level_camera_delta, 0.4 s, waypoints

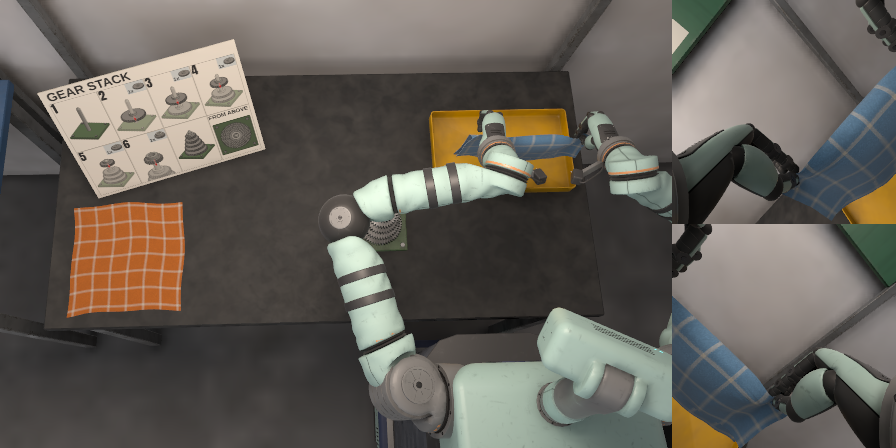R 509 1098 493, -1 97 26, 0 -26 97, 0, tips 9 34 102, 19 38 104, 4 48 103. L 317 1098 493, -1 97 26, 0 26 -97, 1, tips 11 -29 103, 18 -37 104, 4 -49 103. Base. Camera 1399, 2 96 27, 100 -2 0

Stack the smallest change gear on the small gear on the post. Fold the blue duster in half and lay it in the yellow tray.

R525555566515498500500t505509497i497491495m500501500 L525555562516498500499t503487496i498509496m500499500 B500500500
